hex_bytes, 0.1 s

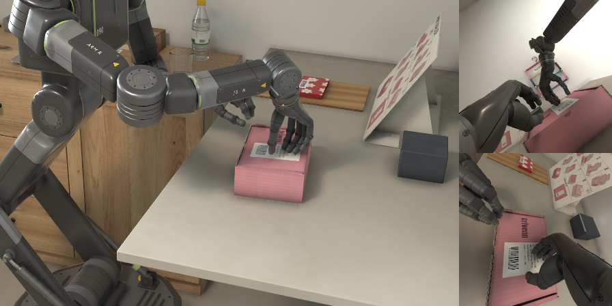R 144 745 1485, -21 97 -9, 65 21 73, 40, tips 15 20 124, 21 76 126, 4 73 125, -13 74 122, -27 77 109. L 63 722 1593, 72 54 -43, -47 84 27, 15, tips 15 -32 124, 24 -62 126, 6 -62 125, -10 -40 66, -21 -39 59. Base. Camera 1680, 2 46 89, 100 -4 0

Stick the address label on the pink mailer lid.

80080080080080080082D8008008008008008008008008008008008008008008007697FA8357F17D07D3D64800800800800800800800800800800800800800800800800800800
